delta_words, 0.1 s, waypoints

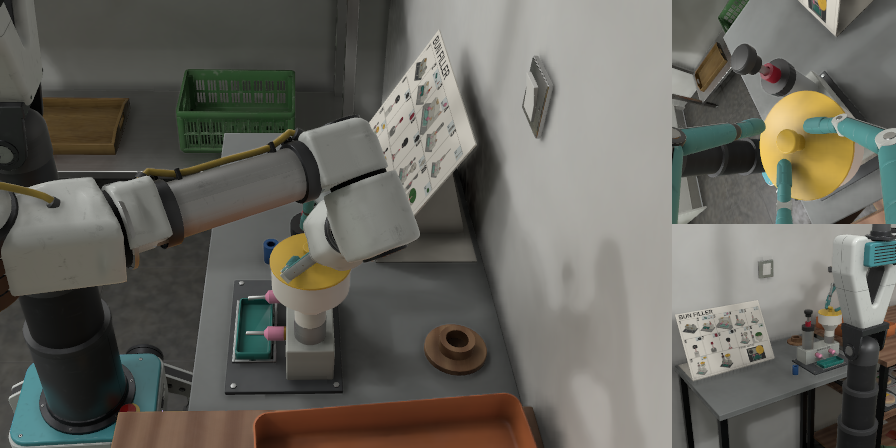R -12 686 770, -22 72 66, 27 70 -67, 43, tips 0 -27 199, 24 14 200, -24 14 200. Camera 897, 2 64 77, 100 -3 0

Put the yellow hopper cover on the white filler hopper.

R right 6 up 44 near 15 cw 1 tipleft 1 close 1t500500500i499500499m500500500
